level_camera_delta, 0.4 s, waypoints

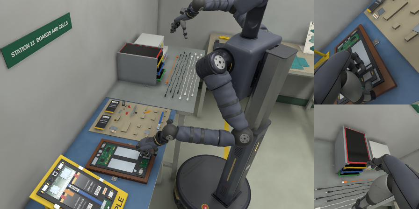R 155 529 1401, 0 100 0, -67 0 74, 96, tips 15 -12 123, 21 106 124, 4 106 125, -13 107 122, -28 104 102. L -10 927 794, -2 100 -1, 97 1 -24, 18, tips 17 -24 107, 17 -68 108, 6 -45 63, -10 -42 56, -22 -41 51. Base. Camera 957, 3 61 79, 100 -5 0

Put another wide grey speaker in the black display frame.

R500500500 L501507500501501502485t499496497i501506498m500500500r500500500l501500500
